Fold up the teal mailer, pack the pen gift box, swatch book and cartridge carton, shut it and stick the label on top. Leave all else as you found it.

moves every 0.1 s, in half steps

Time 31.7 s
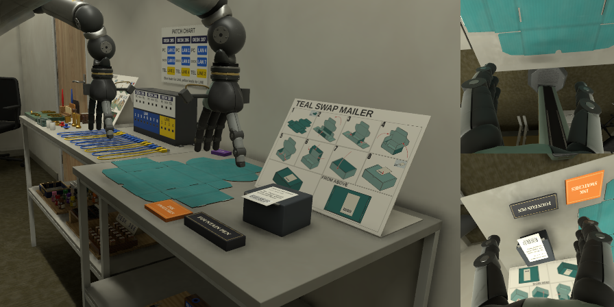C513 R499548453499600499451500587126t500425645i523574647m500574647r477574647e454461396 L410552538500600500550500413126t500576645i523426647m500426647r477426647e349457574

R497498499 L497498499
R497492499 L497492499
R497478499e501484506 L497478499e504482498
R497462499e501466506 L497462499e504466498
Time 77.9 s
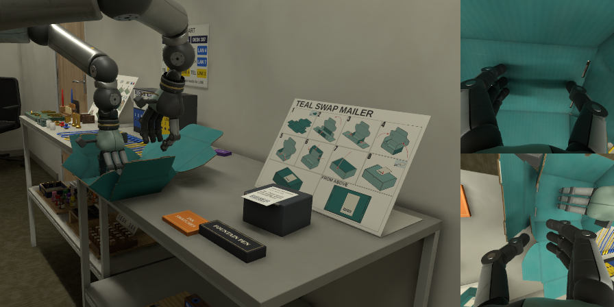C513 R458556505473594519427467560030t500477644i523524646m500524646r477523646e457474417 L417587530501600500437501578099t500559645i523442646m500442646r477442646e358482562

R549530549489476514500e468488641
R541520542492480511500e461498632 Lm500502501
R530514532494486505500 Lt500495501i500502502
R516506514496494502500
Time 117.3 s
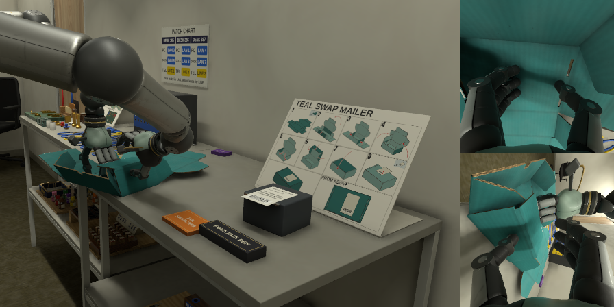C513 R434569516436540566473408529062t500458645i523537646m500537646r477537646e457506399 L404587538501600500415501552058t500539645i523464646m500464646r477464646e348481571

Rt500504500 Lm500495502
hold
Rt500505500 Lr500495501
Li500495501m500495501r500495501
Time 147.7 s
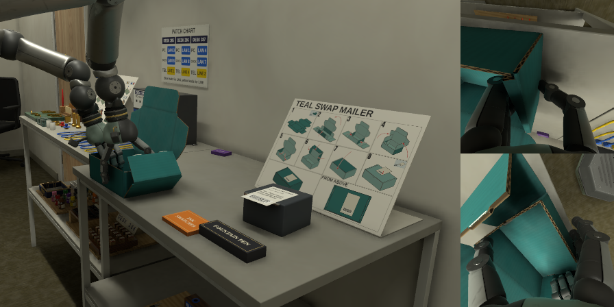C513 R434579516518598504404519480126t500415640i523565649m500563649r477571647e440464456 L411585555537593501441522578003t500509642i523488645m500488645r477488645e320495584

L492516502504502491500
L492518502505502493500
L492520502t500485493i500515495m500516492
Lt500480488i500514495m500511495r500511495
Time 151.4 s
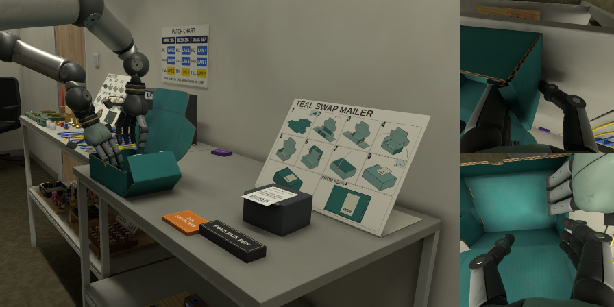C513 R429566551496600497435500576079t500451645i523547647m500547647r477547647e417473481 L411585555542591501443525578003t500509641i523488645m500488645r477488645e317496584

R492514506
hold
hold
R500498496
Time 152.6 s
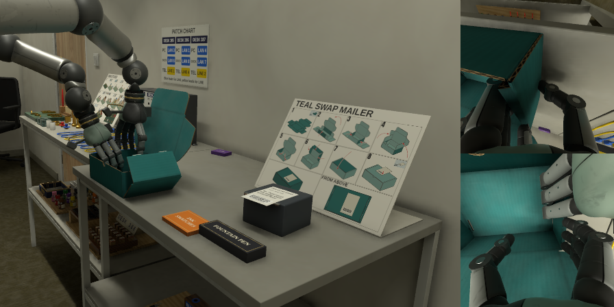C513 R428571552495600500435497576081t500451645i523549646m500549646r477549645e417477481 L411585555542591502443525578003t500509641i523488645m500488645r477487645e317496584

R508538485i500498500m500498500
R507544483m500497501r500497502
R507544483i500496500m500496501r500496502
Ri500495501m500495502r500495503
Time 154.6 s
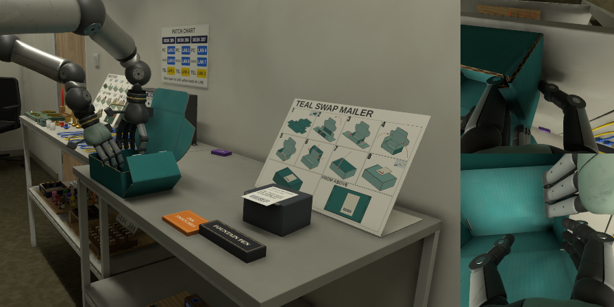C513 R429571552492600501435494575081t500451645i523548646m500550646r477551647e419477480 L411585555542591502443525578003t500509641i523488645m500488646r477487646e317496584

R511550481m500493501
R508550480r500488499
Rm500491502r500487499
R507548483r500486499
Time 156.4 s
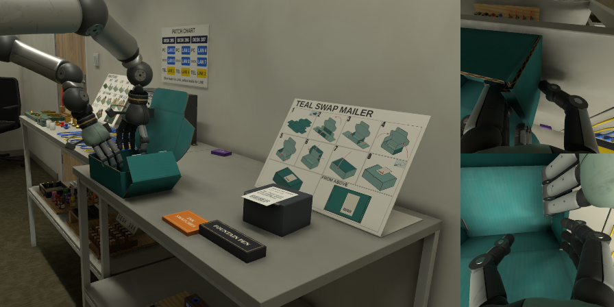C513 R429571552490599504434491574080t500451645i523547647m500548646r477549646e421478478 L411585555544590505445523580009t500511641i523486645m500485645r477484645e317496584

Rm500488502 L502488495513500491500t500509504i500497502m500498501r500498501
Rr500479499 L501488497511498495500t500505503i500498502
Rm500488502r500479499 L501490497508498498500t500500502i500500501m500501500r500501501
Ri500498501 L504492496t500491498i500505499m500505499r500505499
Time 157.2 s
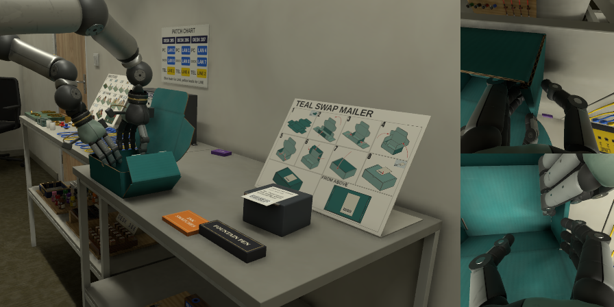C513 R429571552491599504434491575079t500451645i523547647m500548647r477548646e422478478 L410581553548587513445518582011t500516645i523487647m500487647r477486647e318495584

Rr500478499 Li500506500m500505500r500505500
Ri500500501 L503506501i500501500m500501500r500505500
L503510501i500500499m500499500r500505500
L502514504t500497499i500503499m500502499r500502499
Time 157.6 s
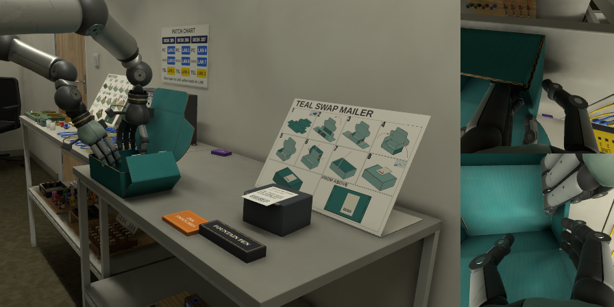C513 R429571552491599504434491575079t500451645i523547647m500548647r477548646e422478478 L410582553548587513445518582011t500517645i523489647m500489647r477490647e318496584

L501514502t500485494i500510496m500509497r500507496
L501514502t500475488i500516494m500515494r500513494
L501514502t500472484i500518492m500517492r500516492
Ri500501500r500477500 Lt500474485r500516493
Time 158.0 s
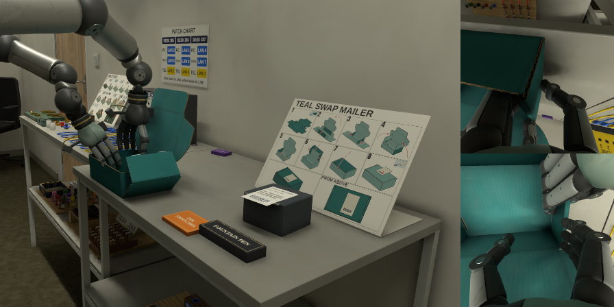C513 R429571552491600504434491575079t500451645i523547647m500548647r477548646e421478478 L410583554549586513445518582004t500512643i523491646m500491646r477491646e317497584

Li500518492
hold
Lm500516493
R509548478r500477499
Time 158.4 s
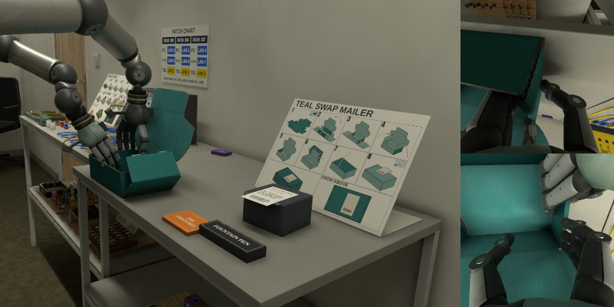C513 R429571552492600505434491575079t500451645i523547647m500547647r477548646e422478478 L410583554549586513445518582003t500512643i523491646m500491646r477491646e317497584

R506534481481506489500i500502500m500489502 L501514502
R502514486481508489500 L501516502
R505490479484508490500i500501500 L501518502
R513466467489506487500m500491501 L501520502
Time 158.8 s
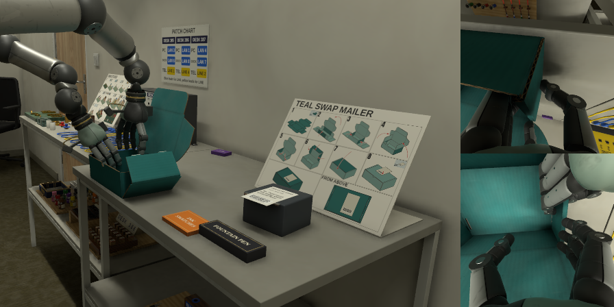C513 R429570551495600501436496577073t500451645i523548647m500542648r477535647e420476479 L410584554549586513445519582003t500511643i523491646m500491646r477491646e317497584

R519450448501504484500m500499500r500501501 L500522500
R521446434512502479500i500499500m500508499r500516501 L499524498
R528452421518500478500t500503500i500497500m500499499r500509501 L499526498
R535458413521498480500t500506500i500494500m500498499e579452385 L499528498
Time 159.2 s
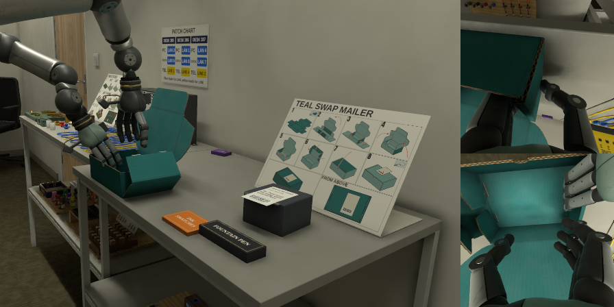C513 R434560538508599508437499577074t500451645i523548647m500542648r477539647e435465463 L411584554549586513445518582003t500511642i523491646m500491646r477491646e317497584

R543464402524496486500i500491500m500496499r500499500e578464365 L497530499
R547474394528496493500t500505500i500495500m500498499e574480344
R550482390530494496500t500504500i500495500
R553488391529492499500t500505500i500497500
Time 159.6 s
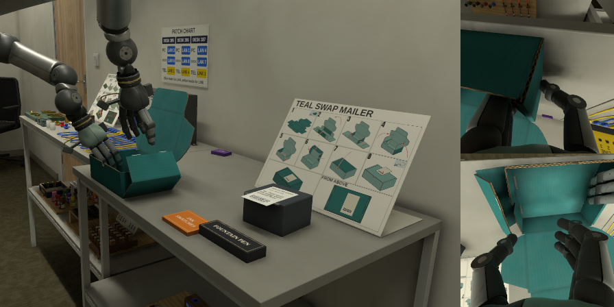C513 R444553516516595529434488574064t500456645i523541647m500538647r477538647e451460429 L411584554549586513445519582002t500511642i523491646m500491646r477490646e317497584

R550494403530490501500t500501500i500499500m500499500r500499500
R547504425531490504500t500507499i500496499m500496499r500496499
R544516445530488507500t500502500i500499500m500501500r500500499e501560354
R544522458531486509500m500501500e488558374 L497530499
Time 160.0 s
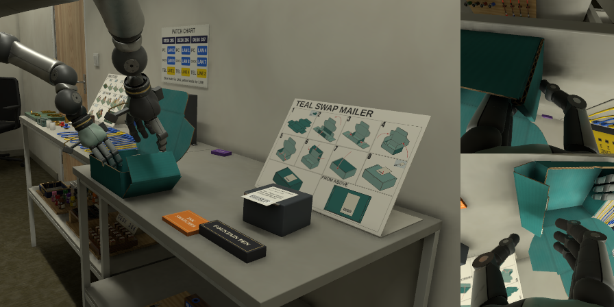C513 R454553500510586551429470564057t500461645i523537646m500536646r477536646e456470393 L411584554549586514445518582003t500511642i523491646m500491646r477490646e317497584

R541532475530486510500r500502500
R537544497524488508500
R530552514521490505500
R521546521515492504500
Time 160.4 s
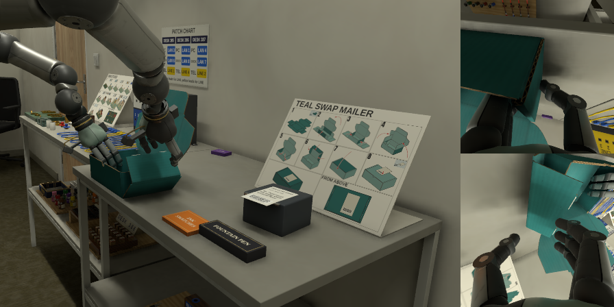C513 R461562498499575566426455550059t500460645i523538647m500537646r477537646e454481380 L411584554549586513445518582002t500511642i523491646m500491646r477490646e317497584

R513534516508496503500
R504516509504498500500
hold
R500500500500500500500
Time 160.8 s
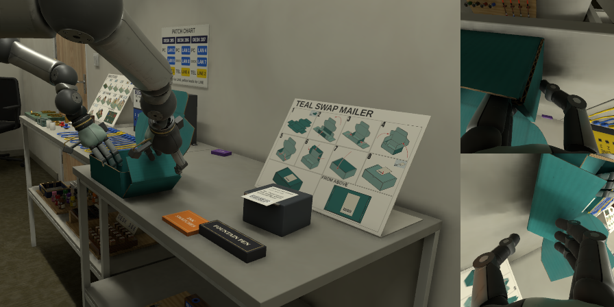C513 R463566500497572570426452546059t500460645i523538647m500537647r477538646e455484381 L411584554549586513445519582002t500511642i523491646m500491646r477490646e317497584

hold
R497502508500498504500
R488504521503494514500
R480506532505492520500
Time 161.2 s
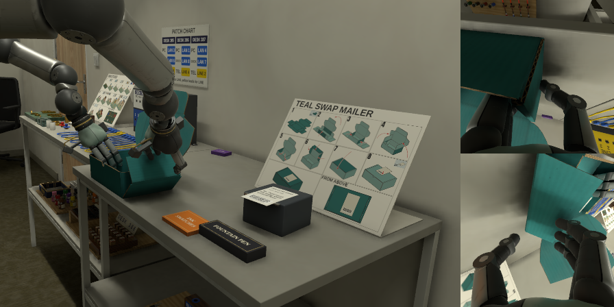C513 R461566502492571570427448545059t500460645i523538647m500537647r477538646e455485383 L411584554549586513445519582002t500511642i523491646m500491646r477490646e317497584

R476506537505492520500
R473508536503494514500
R473508536502498508500e508500534
R473510536499500503500e507500537 Le510506497
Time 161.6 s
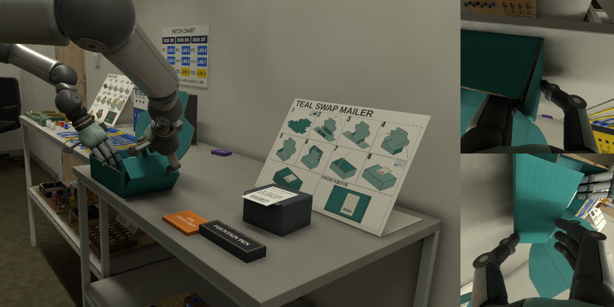C513 R456568509482568571432439540059t500460645i523538647m500537647r477538646e457487390 L411584554549586513445519582002t500511642i523491646m500491646r477490646e317497584

R473510536498502496500
R471524537499504489500t500501500i500499500m500499500 L499530498499500503500
R473534536498506483500t500497501i500498500m500498500r500498500
R483524533501508475500t500500501i500497500m500497500r500497500
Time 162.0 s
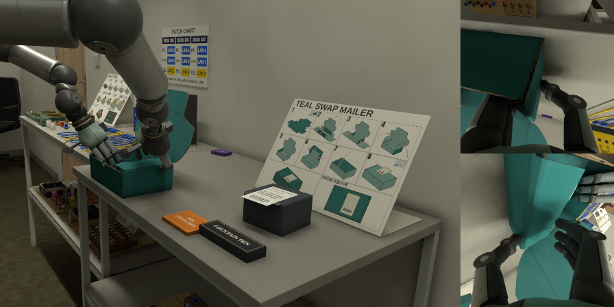C513 R451571517490570571428446543057t500463645i523537647m500537647r477537646e458488397 L411584554549586513445519581002t500511642i523491646m500491646r477490646e317497584

R490522521503512470500t500501500i500499500m500499500r500499500
R494522514504514467500t500507499i500498500m500498500r500498500
R498522510504514467500
R494524501497518468500e501508538
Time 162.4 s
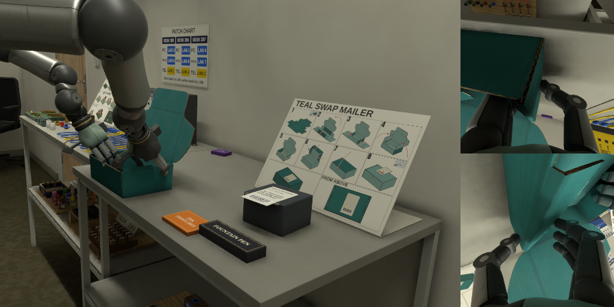C513 R450575519514568572422463550054t500463645i523536647m500535647r477535646e459491402 L411584554549586514445519581003t500511642i523491646m500491646r477490646e317497584

R479524486486528467500t500505500i500498500e502502562
R474518479479532470500t500505500i500496499m500497500r500498500
R482512482477528480500t500505500i500495499r500497500
R493508486475522490500t500505499i500494499m500496499r500496499
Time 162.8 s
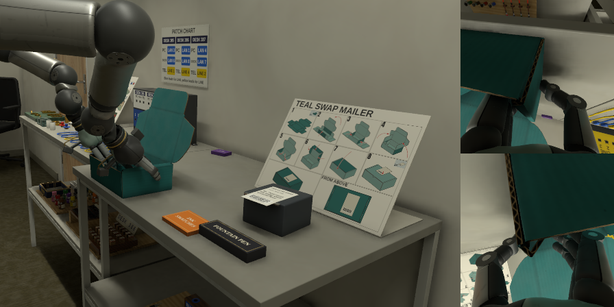C513 R447579516540571558428486568048t500468645i523534646m500533647r477534647e458491417 L411584554549586513445519581002t500511642i523491646m500491646r477490646e317496584

R500508487475518499500t500506499i500494499m500496499r500495499
R503510487473514509500t500507499i500494500m500495500r500495500
R504514489472510516500t500508499m500495500r500496500
R503514492472506521500t500507499i500495500m500496500r500496500
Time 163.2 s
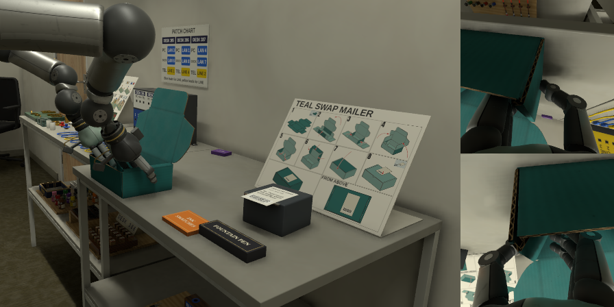C513 R447582513542582539435496576036t500474644i523529646m500528646r477529646e456491429 L411584554549586513445519581002t500511642i523491646m500491646r477490646e317496584

R503516496471504523500t500507499i500495500m500495500r500496500
R502510499481502516500t500506498i500494499m500495499r500495499
Rt500506498i500493499m500495499r500495499
R500502500498500501500t500507498i500493499m500495499r500495499
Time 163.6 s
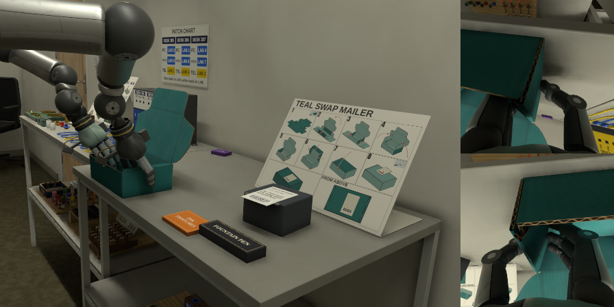C513 R446584512533591527437500578025t500480642i523525646m500523645r477524645e455490433 L411584554549586513445519581002t500511642i523491646m500491646r477490646e317496584

Rt500503500i500495499m500498500r500497500
Rt500501501i500498500r500499501
Ri500498500m500500501 L500500500500500500500
hold
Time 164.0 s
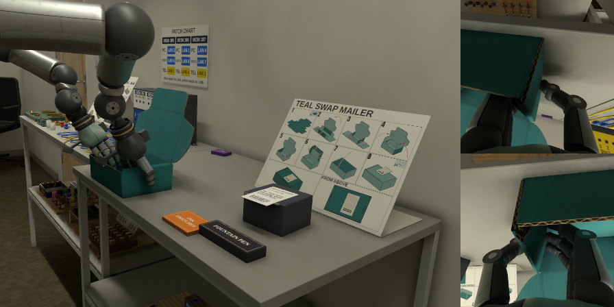C513 R447584512532591526437500578023t500481643i523523646m500521646r477521646e455490433 L411584554549586513445519581003t500511642i523491647m500490646r477490646e317496584

Rt500502500m500499500r500499500
hold
R498498496i500498500
R499502498497500504500t500501500
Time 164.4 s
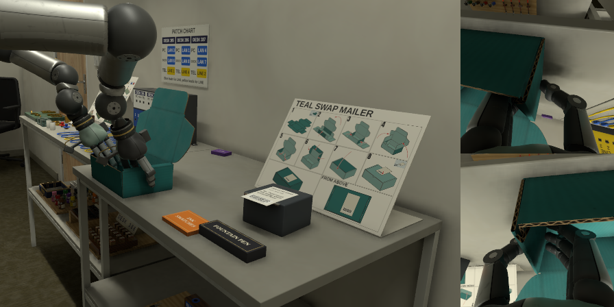C513 R447584513532591526437500578022t500481644i523523646m500520646r477521646e455490433 L411584554549586513445519581003t500511642i523491647m500491646r477490646e317496584

R498510501489500514500i500499500
R497516504482500522500t500503499i500498500m500499500r500499500
R493516508485498519500t500510497i500495499m500496499r500496499
R489508510t500517493i500491498m500492498r500492498
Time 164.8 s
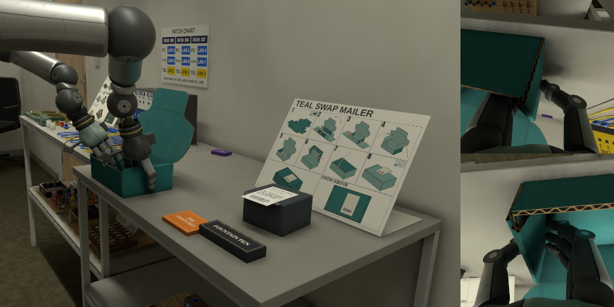C513 R446587513521596517437500578022t500480644i523522646m500520646r477520646e454490436 L411584554549586513445519581003t500511642i523491647m500491646r477490646e317496584

R495504503503498505500t500521491i500490497m500491497r500491497
R502504495509496509500t500522491m500492498r500492498
R506502490512496510500t500520491i500494498m500493498r500493498
R505500488513496509500t500518492i500494499m500493499r500493498
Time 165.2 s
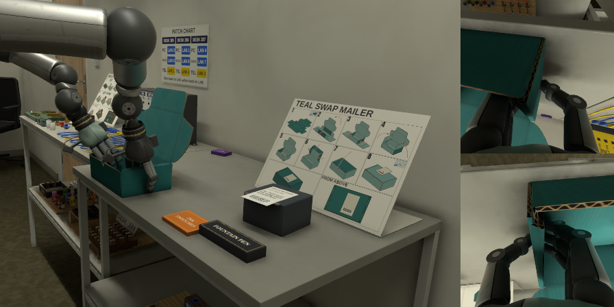C513 R447588512516596521436494576007t500489641i523515645m500514644r477514644e456492431 L411584555549586514445518581003t500511642i523492647m500491646r477491646e316496584

R506498490513496509500i500492498m500491498r500491497
R506498490511496508500t500515493i500491498m500490497r500489497
R506500490511496508500t500515493i500490497m500488496r500488496
R506500490511498508500t500516492r500487495
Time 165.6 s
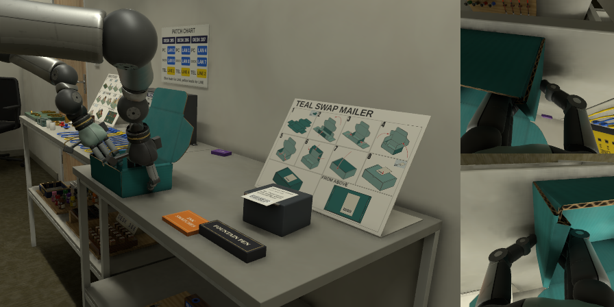C513 R448588511509595529434483573003t500492640i523514645m500513645r477513645e458494421 L411584554549586513445519581003t500511642i523491647m500491646r477490647e317496584

R508500489t500516492i500489496m500487495r500486494
R508498489503500501500t500517491i500488495m500485494r500485493
Rt500517491i500487495r500484493
hold
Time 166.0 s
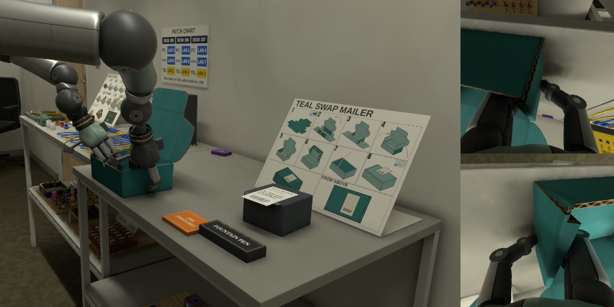C513 R449587510506594533434479572003t500493641i523514646m500514646r477514645e458494417 L412584554550586513445519581003t500511642i523491647m500491647r477490647e317496584

hold
Rm500484494r500483493
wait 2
R501502493503500496500 L497504499t500482491i500513494m500512495r500512495
R498504492506500495500 L496502497t500495498i500504499m500503499r500504499
R497504490509500496500 Lt500501500i500499500m500499500r500499500
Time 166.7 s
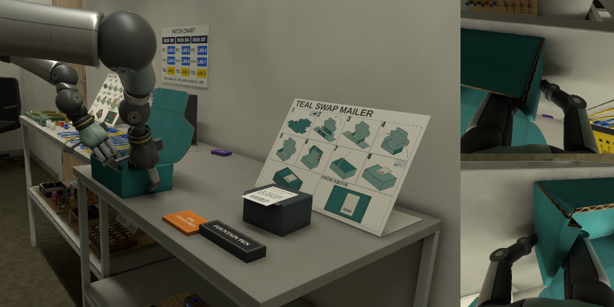C513 R449588510508593535433479571003t500493641i523514646m500513646r477513646e458495416 L412584554550586513445519581004t500511642i523491647m500490647r477490647e317496584

R496504493509500496500 L496500497
R495506494508500494500m500484493r500483491 L496496497t500501500i500499500
R493508495508500494500 L499490498t500499500i500501500
L500468500t500501499i500499499m500499499r500499499
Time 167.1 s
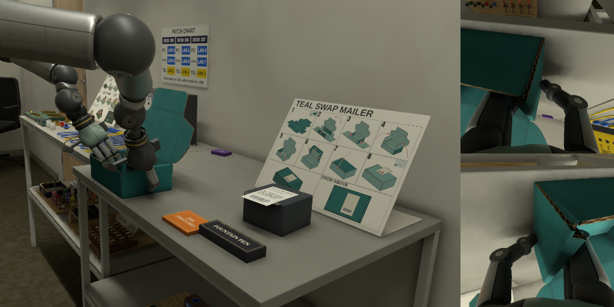C513 R448588509510591541432476570003t500492641i523513645m500513646r477513646e459497411 L411583553549586513445519581007t500513643i523489648m500488647r477488647e317496584

R495508494 L500446500t500506500i500494499m500494499r500494499
R495508494501500497500 L500430500t500514501i500486499m500487499r500488499
L503426496t500519502i500485500m500485500r500486500e506456499
L515426495502498508500t500517502i500486500m500486500r500487500e538448490
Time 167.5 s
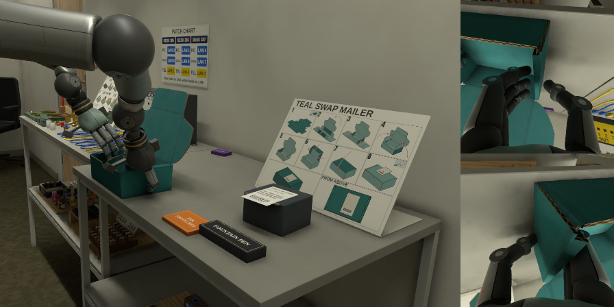C513 R448588509510590542432476569003t500492641i523513645m500513646r477512645e459497411 L412570553549586513445519581027t500523643i523479647m500478646r477478646e317489585

Ri500489497r500483491 L534432492502496517500t500515501i500488500m500488500r500488500e572444478
L561444478500496527500t500513501i500489500m500489500r500489500
L579462465494496532500t500513500i500489500m500489500r500488500e635444435
R498508496 L584482449484498530500t500513500i500488500m500488500r500488500e624452427
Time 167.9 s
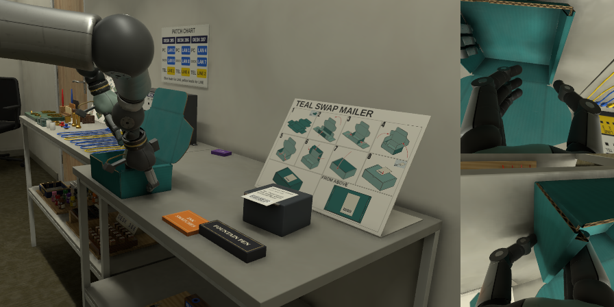C513 R448588509510590542432476569003t500492641i523514645m500513646r477512645e459497411 L423559549533593513441510580056t500539645i523465647m500465646r477465646e338477576

L581494444479500529500t500513500i500488500m500488500r500488500e612462419
Re499500503 L572504446481500530500i500490500m500491500r500491500e608476408
L564508450487500531500t500505500e612482388
L556512456491500531500t500501500e605488371
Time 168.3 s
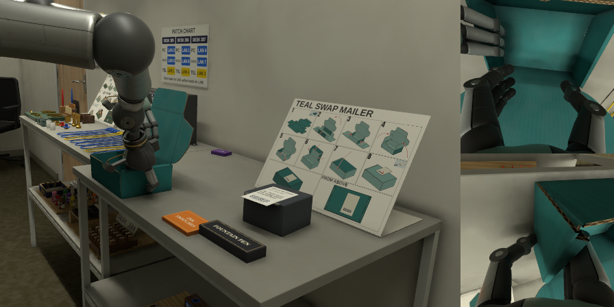C513 R448588509510590542432476569003t500492641i523514645m500513646r477512645e459496411 L438559537510599499438507578079t500550645i523453647m500454646r477454647e362470556

Rt500517491r500482490 L551512459496498527500t500499500e598502357
L541510466497498517500e569512383
L527516473499500507500
L515520481
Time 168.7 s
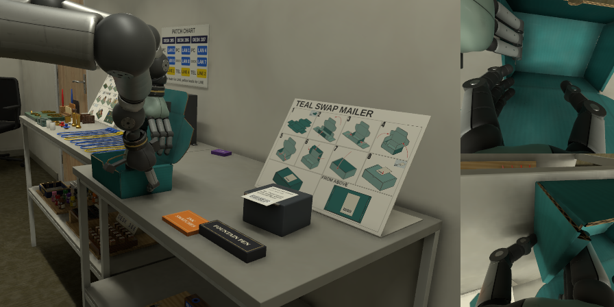C513 R448588509510590542432475569003t500492641i523514645m500513646r477512645e459496411 L447563530495600497437500578079t500550645i523452647m500453646r477453647e377471533

L510522484
L506512490
L500504496
hold
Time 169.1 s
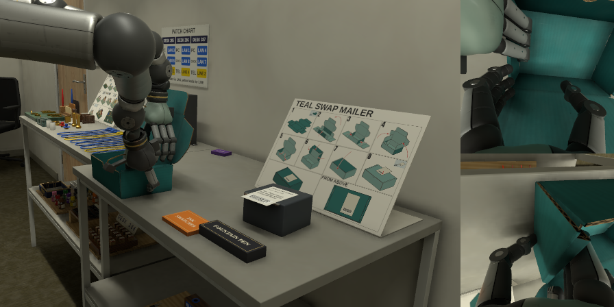C513 R448588509510590542432475569003t500492641i523514645m500513646r477512645e459496411 L449566527495600497437500578079t500550645i523452647m500453646r477453647e379474529

Rt500516492i500489497m500484492r500481490
hold
hold
hold
L492498502
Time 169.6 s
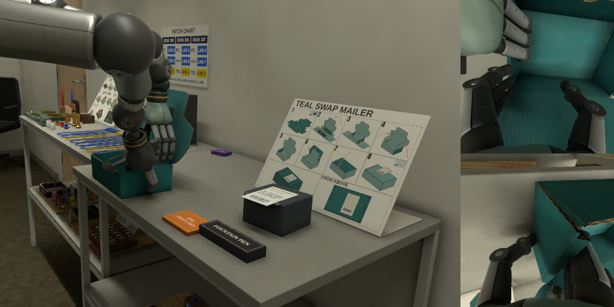C513 R448588509510590542432475569003t500492641i523514645m500513646r477512645e459496411 L449566527496600497437500578079t500550645i523452647m500453646r477453647e379474529

L489498501
hold
hold
hold
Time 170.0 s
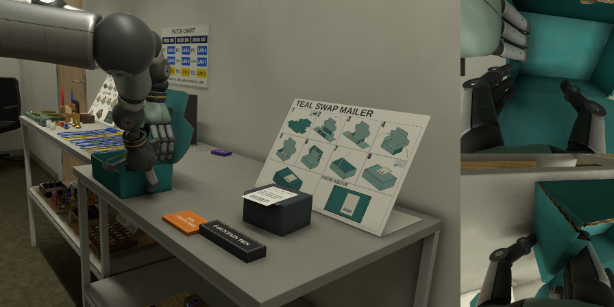C513 R448588509510590542432476569003t500492641i523514645m500513646r477512645e459496411 L448566527496600497437500578079t500550645i523452647m500453646r477453647e378474531

L492512497500504500500
L488526495500506500500
Rt500516493i500490498r500481489 L489530496
L494524501500502500500
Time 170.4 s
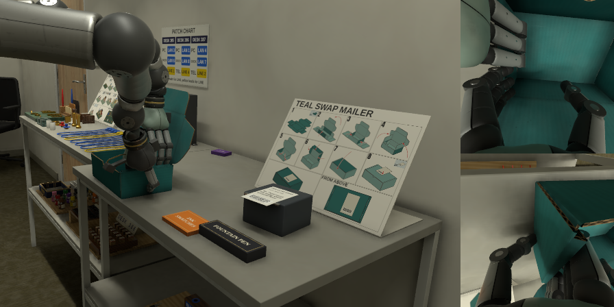C513 R448588509510590542432476569003t500492642i523514645m500512646r477511645e459496411 L447570527496600497439500579079t500550645i523453647m500453646r477454646e378476532

L494522501
L493520504m500499500r500498500
L493518504m500498500r500497500
L493518504
